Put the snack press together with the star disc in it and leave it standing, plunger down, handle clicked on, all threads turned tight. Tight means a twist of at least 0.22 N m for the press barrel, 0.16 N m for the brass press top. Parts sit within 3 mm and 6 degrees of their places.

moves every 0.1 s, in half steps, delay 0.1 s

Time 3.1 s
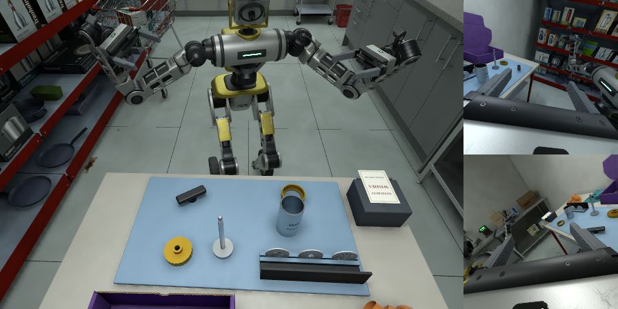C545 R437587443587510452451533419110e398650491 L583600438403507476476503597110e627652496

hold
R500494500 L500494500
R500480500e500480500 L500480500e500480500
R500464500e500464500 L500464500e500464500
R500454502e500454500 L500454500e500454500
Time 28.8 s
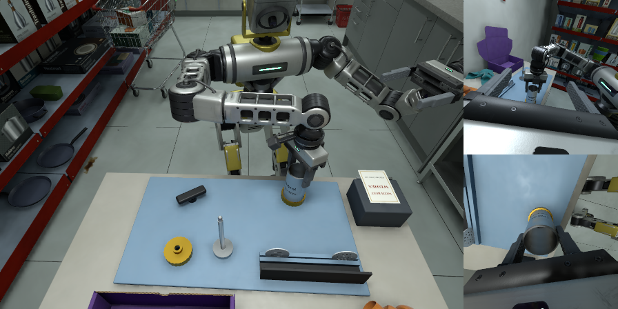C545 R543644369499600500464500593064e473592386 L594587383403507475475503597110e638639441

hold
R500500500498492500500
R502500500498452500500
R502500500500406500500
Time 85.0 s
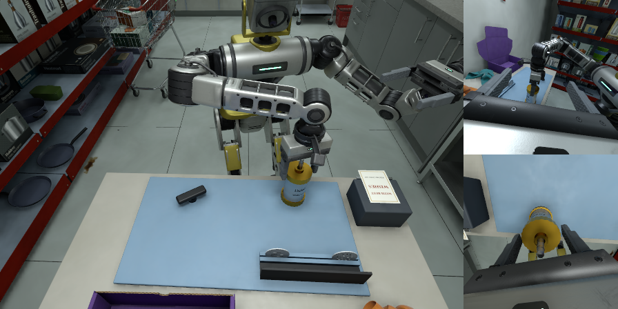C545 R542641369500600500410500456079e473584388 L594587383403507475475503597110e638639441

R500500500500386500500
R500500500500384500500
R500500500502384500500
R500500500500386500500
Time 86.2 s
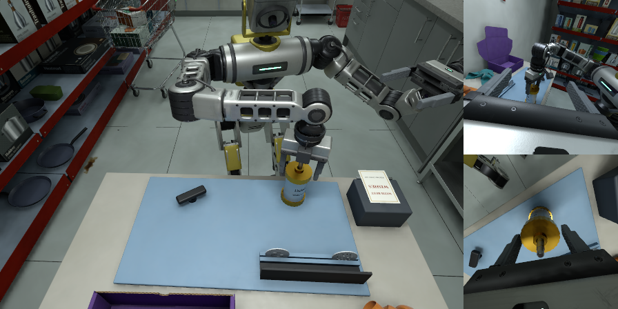C545 R542641369500600500599500488079e473593385 L594587383403507475475503597110e638639441

R500500500500432500460
R500500500500476500490
R500500500502496500490
R500500500502500500490
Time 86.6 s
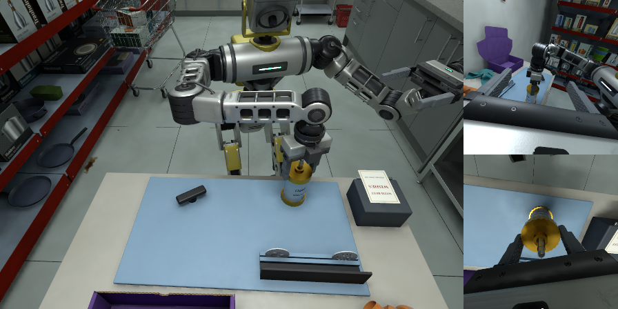C545 R542641369500600500596500528068e473594385 L594587383403507475475503597110e638639441

hold
hold
R500504500500522500500
R500510500500560500500
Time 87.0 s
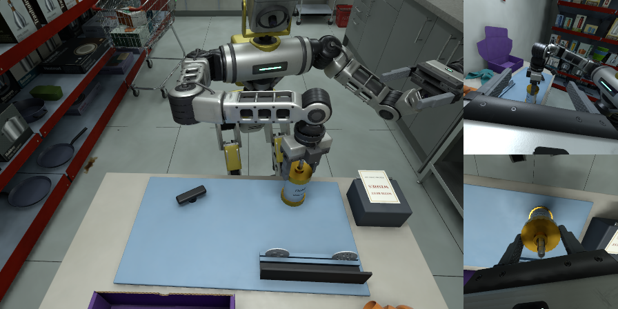C545 R542641369500600500596500527068e473594385 L594587383403507475475503597110e638639441

R500514500500588500500
R500518500500596500500
R500520500500596500500
R500522500500598500500
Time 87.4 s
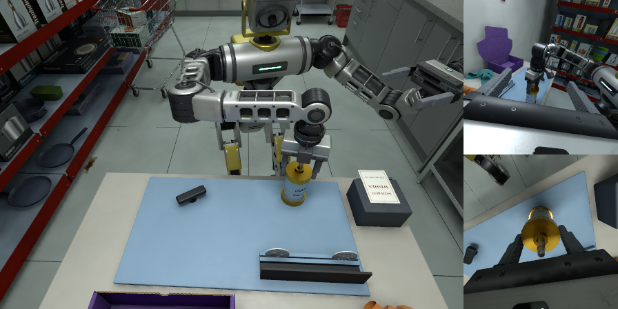C545 R542641369500600500591500458068e473593385 L593587383403507475475503597110e638639441

R502522500500598500500
R502524500500598500500
R502522500500596500500
R502524500500596500500
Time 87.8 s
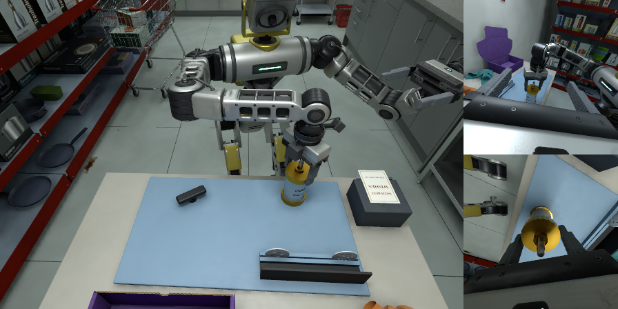C545 R542641369500600500540500408068e473591386 L593587383403507475475503597110e638639441

R502522500500598500500
R502522500500598500500
R502524500500596500500
R502524498500596500500
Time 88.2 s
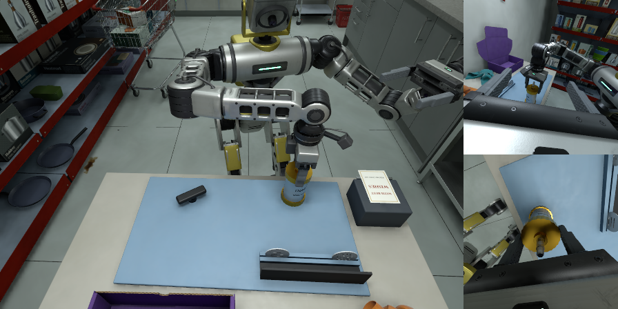C545 R542641369500600500479500402068e472590386 L593587383403507475475503597110e638639441

R502522498500598500500
R502524498500598500500
R502524498500598500500
R502524498500596502500
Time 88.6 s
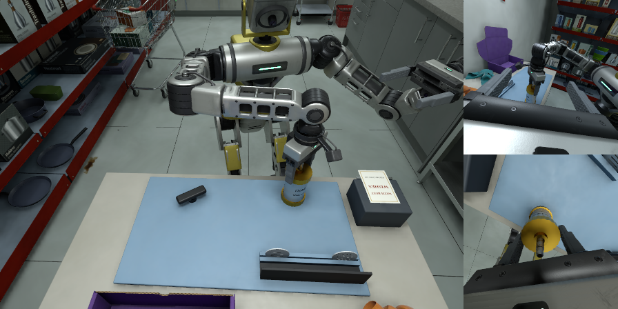C545 R542641369500600500420500440069e472589386 L593587383403507475475503597110e638639441

R500524498500582502500
R500524498500566500500
R500524498500558500500
R500524498502556502500
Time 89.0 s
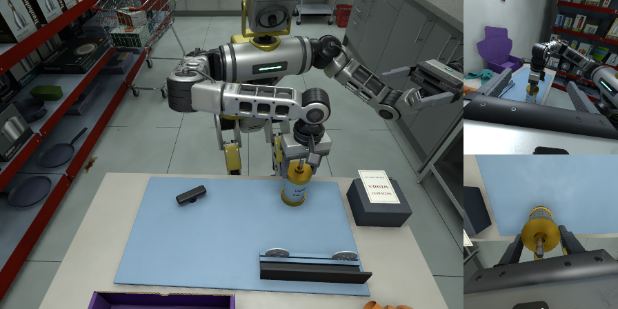C545 R542641369500600499400500496069e472587387 L593587383403507475475503597110e638639441

R500524498502556502500
R500526498502556500500
R498526498502556500500
R498524498502554502500
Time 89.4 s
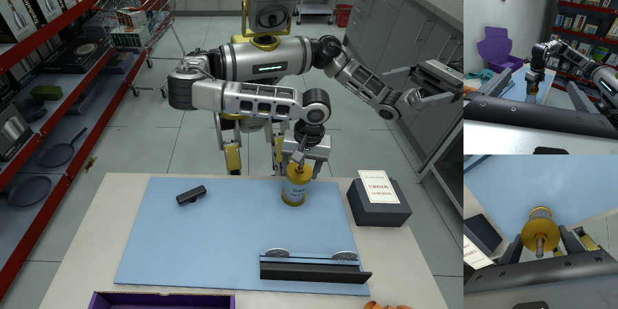C545 R543641369501600499406501535069e473586387 L594587383403507475475503597110e638639441

R498524500502538502500
hold
hold
R500502498500500500500
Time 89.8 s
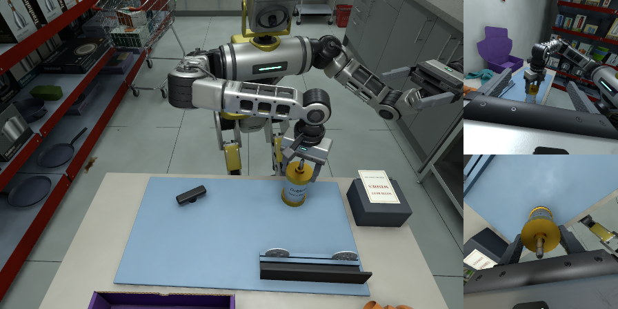C545 R543641369500600499413501549069e473585387 L594587383403507475475503597110e638639441

hold
hold
hold
R500502498500500500514
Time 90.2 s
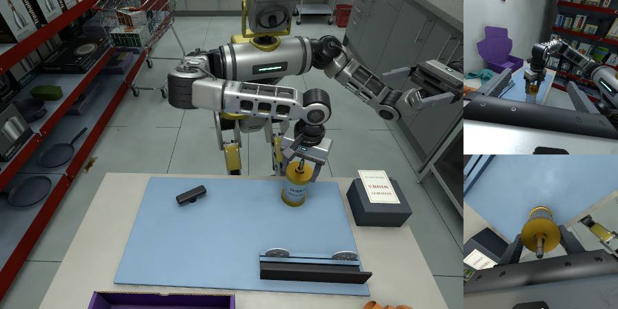C545 R543641369500600499413501549068e473585387 L594587383403507475475503597110e638639441

hold
hold
hold
R498498502502504500500
R498488502502504502507
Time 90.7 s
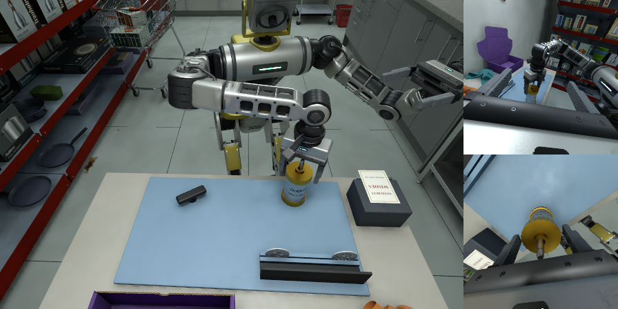C545 R543641368500600499413501549082e473585387 L594587383403507475475503597110e638639441

R500460500
R500432500
R490422500494508508500
R474432497489516518487
